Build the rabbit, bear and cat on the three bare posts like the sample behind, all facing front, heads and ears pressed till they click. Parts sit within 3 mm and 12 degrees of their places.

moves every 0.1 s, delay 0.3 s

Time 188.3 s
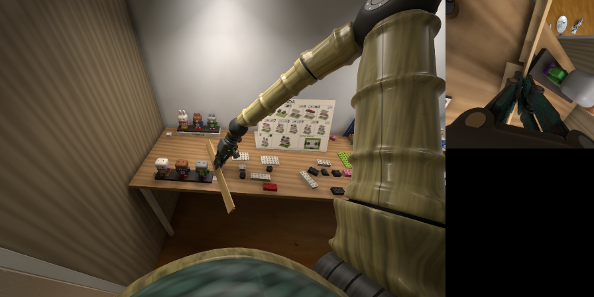C541 R495643381458590487414456474005e586499348 E484541

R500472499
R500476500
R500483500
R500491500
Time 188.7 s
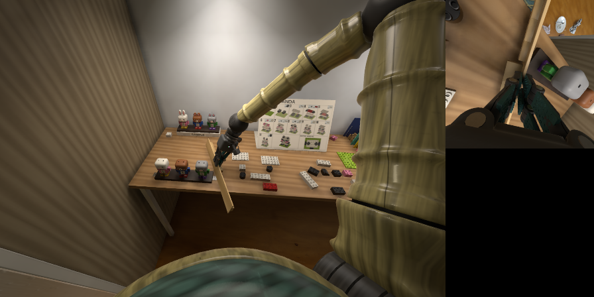C541 R496636381459590487413457475006e587495344 E484541

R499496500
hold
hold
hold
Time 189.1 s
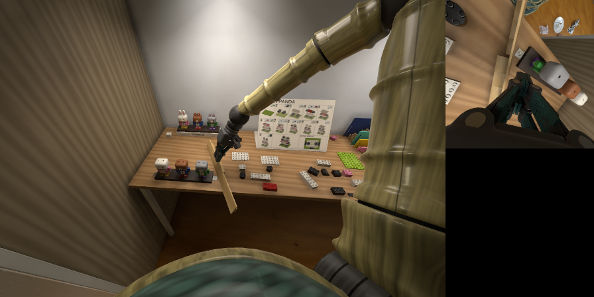C541 R496629381459590487413457475000e589491339 E484541

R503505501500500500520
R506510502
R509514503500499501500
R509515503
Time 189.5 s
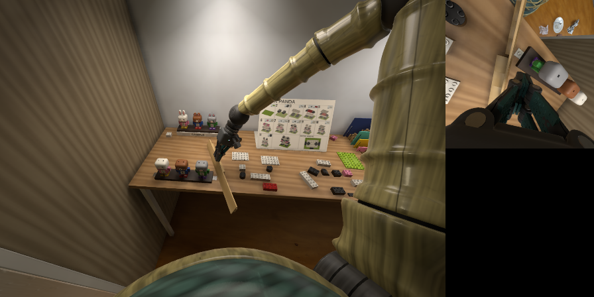C541 R495628381459590487414457475000e589491339 E484541

R506517501
R501518500500499500500
R497516499
R495513498
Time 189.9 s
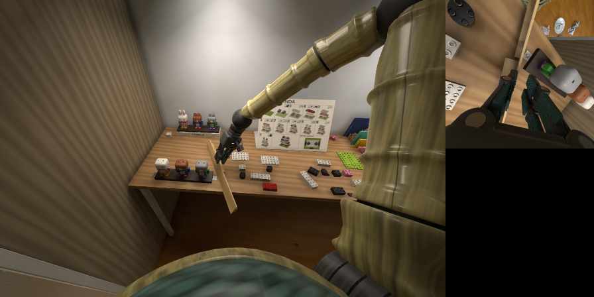C541 R499634382458590486414456474020e591495342 E484541

R495510498
R496507498501500500480
hold
R499501499
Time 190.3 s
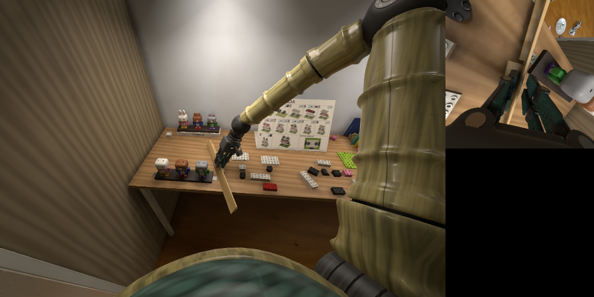C541 R498641382458590486414456473020e589499346 E484541

hold
hold
Re508506502
Re516511503
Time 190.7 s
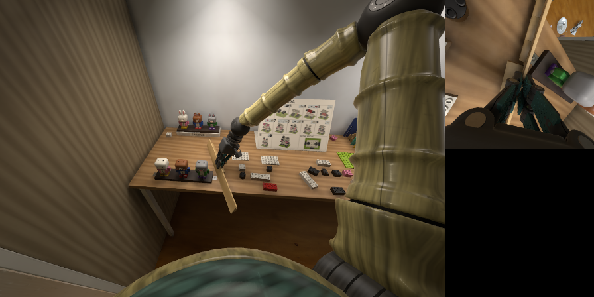C541 R497643382458590486414456473005e588500347 E484541

Re519514503
Re519515503
R500499500e518513502
R500496500e512507500
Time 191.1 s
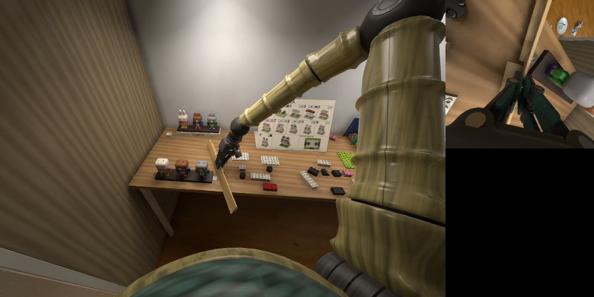C541 R497643382458590486414456473005e591502348 E484541

R500491500e507500497
R499484500e505494493
R499480501
R497477508500498498500
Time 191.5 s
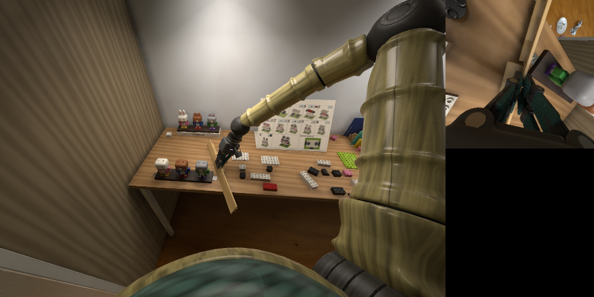C541 R497642382458590486414456473005e598506348 E484541

R495476516501496496500
R493485522503492492500
R492495524505489489500
R492500525506487487500
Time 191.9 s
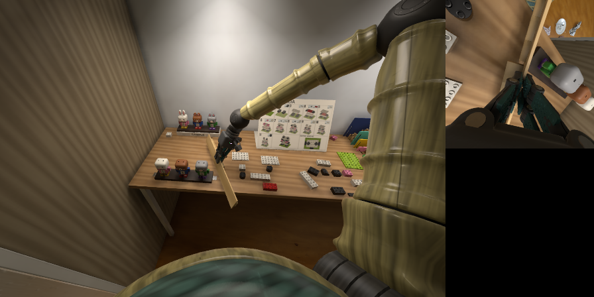C541 R497634383459590486414457472005e599503346 E484541

R492501523507486487500
R493501521508486487500e456492504
R492500521509487488500e456492502
R490500521509487489500
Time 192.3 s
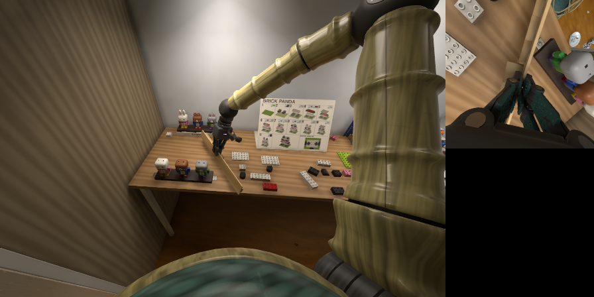C541 R494631394478597487415474454005e584498347 E484541

R489501520509487489500
R488501519510486489500
R486500519511486489500
R485500518512486490500
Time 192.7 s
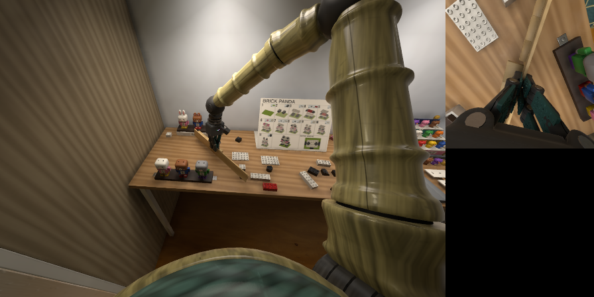C541 R490632404496600496424495435005e566495349 E484541

R484501517512487491500
R483501515512487492500e456495490
R483500515513486492500e457496488
R482500514513486493500e454496484
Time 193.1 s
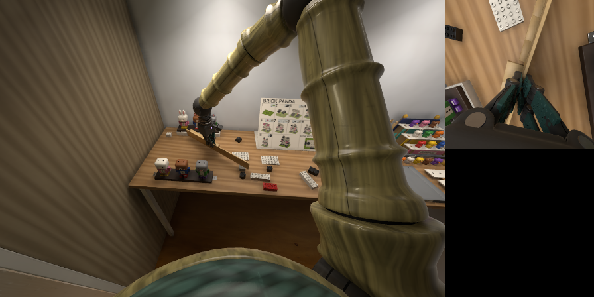C541 R484632412511599513440517422005e546492347 E484541

R481500513513486493500e451496481
R481500513514486494500e453498481
R480500512514486495500e454500480
R480500512514486496500e448501475
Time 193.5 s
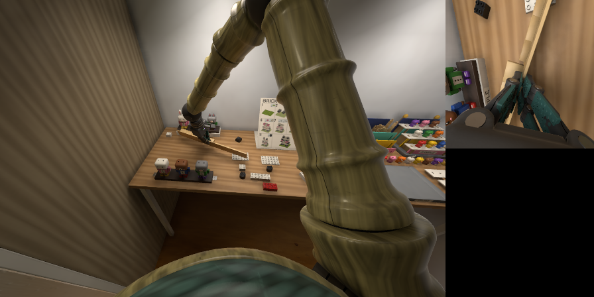C541 R476633418516593533460537416005e527491342 E484541

R480499512515487496500e449504475
R478499512515487497500e460507482
R477501513513487498500e477510495
R476504514510490499500e499513513
